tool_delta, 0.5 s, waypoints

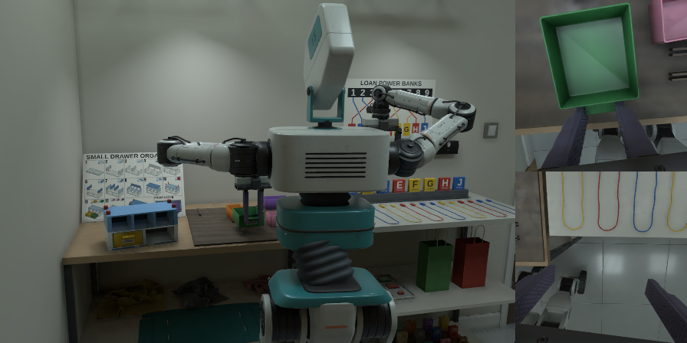R 465 278 1689, 0 100 0, 100 0 9, 128. L -13 482 1585, 0 100 1, 96 0 28, 39. Base. Camera 1416, 0 19 98, 100 -1 0

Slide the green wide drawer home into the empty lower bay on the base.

R500500500 L499468404500500500490 B500500500
